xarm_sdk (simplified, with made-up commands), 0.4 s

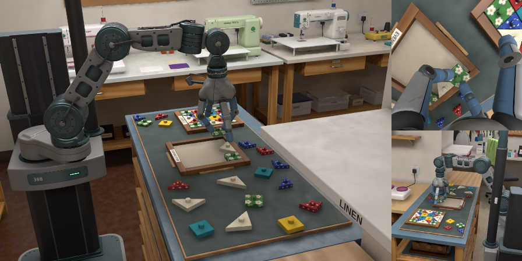R 274 545 74, 0 0 -100, 0 100 0, 21, tips 0 -20 157, 107 0 150, 0 20 158, -107 0 150. Base. Camera 1373 184 547, -89 23 -39, 27 96 -4
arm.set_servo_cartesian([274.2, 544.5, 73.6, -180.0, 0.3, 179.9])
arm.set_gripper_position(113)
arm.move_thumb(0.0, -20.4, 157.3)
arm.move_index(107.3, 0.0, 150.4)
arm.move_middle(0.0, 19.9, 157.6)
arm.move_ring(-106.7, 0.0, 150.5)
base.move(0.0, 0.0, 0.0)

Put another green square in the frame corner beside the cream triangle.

arm.set_servo_cartesian([274.7, 542.5, 72.7, -179.8, 0.0, 180.1])
arm.set_gripper_position(33)
arm.move_thumb(0.0, -15.4, 155.1)
arm.move_index(107.6, 0.0, 150.3)
arm.move_middle(0.0, 12.7, 154.2)
arm.move_ring(-107.2, 0.0, 150.8)
